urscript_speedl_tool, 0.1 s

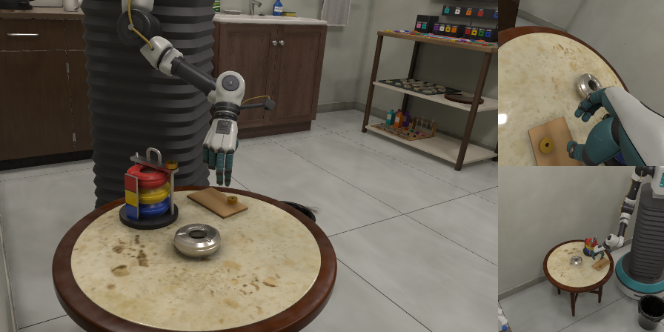R -30 431 975, -1 100 0, -10 0 -99, 38, tips 15 20 124, 24 73 125, 7 74 125, -9 40 66, -21 39 59. Base. Camera 1030, 2 38 93, 100 -6 0

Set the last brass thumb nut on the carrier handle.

speedl(in_tool([0.056, -0.063, 0.088, -0.01, 0.00, -0.75]), a=5)
rq_move(153)
set_thumb([0.000, 0.000, 0.000])
set_index([0.000, 0.000, 0.000])
set_middle([0.000, 0.000, 0.000])
set_ring([0.000, 0.000, 0.000])
set_little([0.000, 0.000, 0.000])
set_base([0.000, 0.000, 0.00])
